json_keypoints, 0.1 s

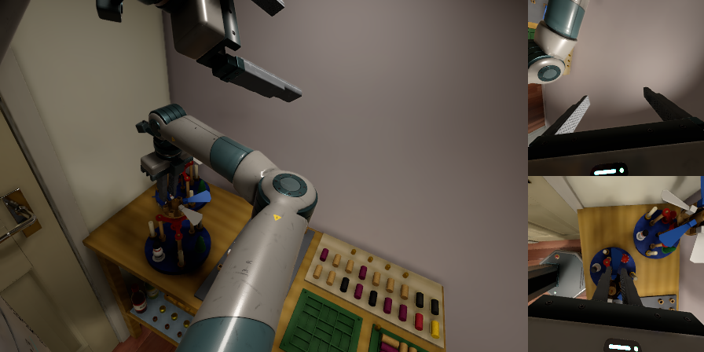R 514 268 1022, 1 17 -99, 100 -1 0, 21. L 519 -37 1503, 87 -20 -44, 46 65 61, 128. Base. Camera 164 -259 1610, 66 40 -63, 60 -79 12
{"right": {"points": [513.1, 247.8, 1139.9, 493.4, 268.5, 1021.5, 534.6, 267.9, 1021.8]}, "left": {"points": [414.3, -13.4, 1556.3, 553.0, 10.4, 1548.5, 485.3, -85.1, 1457.9]}, "base": [0.0, 0.0, 0.000]}

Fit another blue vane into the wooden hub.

{"right": {"points": [512.7, 247.3, 1150.1, 490.3, 267.7, 1031.7, 537.4, 267.1, 1032.0]}, "left": {"points": [414.0, -13.5, 1556.8, 552.8, 10.2, 1549.0, 485.1, -85.2, 1458.3]}}
